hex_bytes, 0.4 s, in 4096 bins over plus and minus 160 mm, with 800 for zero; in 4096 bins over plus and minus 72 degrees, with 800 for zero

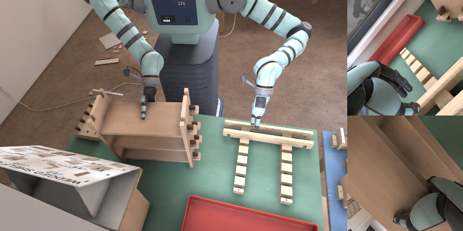R -199 625 446, -14 0 -99, 0 100 0, 6, tips 12 31 104, 17 50 105, 0 50 105. L 197 777 498, 0 100 1, 27 -1 96, 20, tips 13 -23 105, 18 -56 105, 4 -55 105. Base. Camera 1692, -12 81 58, 99 15 0

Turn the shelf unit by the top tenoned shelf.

8078B68067FF814800FFF8008008008008008008008008008028067FC800800800C29800800800800800800800800800800800800
